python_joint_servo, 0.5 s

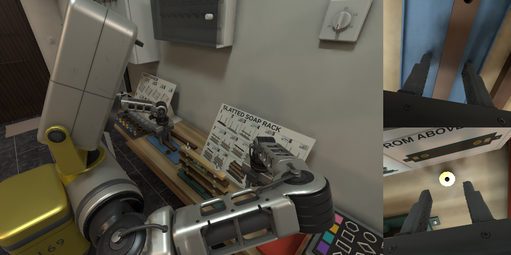R joints 107 34 -122 86 -73 70 -136, 506 -197 849, 0 0 -100, 1 -100 0, 44. L joints 90 61 -105 90 -90 75 -60, 464 356 798, 0 0 -100, 100 1 0, 44. Torso joints 330. Base. Camera 22 -416 1425, 55 66 -52, 76 -65 -1
right.servo_j([1.876, 0.594, -2.127, 1.496, -1.277, 1.220, -2.373])
right.gripper.move(0.044)
left.servo_j([1.572, 1.070, -1.824, 1.576, -1.569, 1.316, -1.053])
left.gripper.move(0.044)
torso.move(0.330)
base.move(0.000, 0.000, 0.000)

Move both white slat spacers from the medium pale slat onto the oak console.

right.servo_j([2.037, 0.589, -2.072, 1.614, -1.190, 1.340, -2.270])
left.servo_j([1.711, 1.061, -1.751, 1.693, -1.508, 1.504, -1.139])
